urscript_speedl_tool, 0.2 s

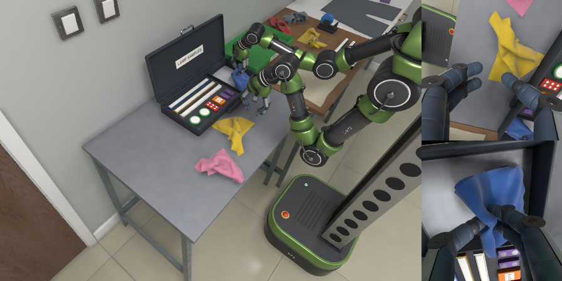R 197 878 1201, 6 100 -5, 77 -8 -63, 0, tips 0 -11 145, 12 3 147, -12 4 147. L 212 758 793, 0 100 1, -92 0 40, 24, tips 0 21 146, 12 -20 147, -12 -20 147. Base. Camera 1761, 4 77 63, 100 -5 0

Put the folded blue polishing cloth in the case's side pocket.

speedl(in_tool([-0.001, -0.057, 0.021, 0.06, 0.01, 0.00]), a=5) # right
rq_move(255) # right
set_thumb([0.000, 0.000, 0.000]) # right
set_index([0.000, 0.000, 0.000]) # right
set_middle([0.000, 0.000, 0.000]) # right
speedl(in_tool([0.000, 0.000, 0.000, 0.00, 0.00, 0.00]), a=5) # left
rq_move(205) # left
set_thumb([0.000, 0.000, 0.000]) # left
set_index([0.000, 0.000, 0.000]) # left
set_middle([0.000, 0.000, 0.000]) # left
set_base([0.000, 0.000, 0.00])
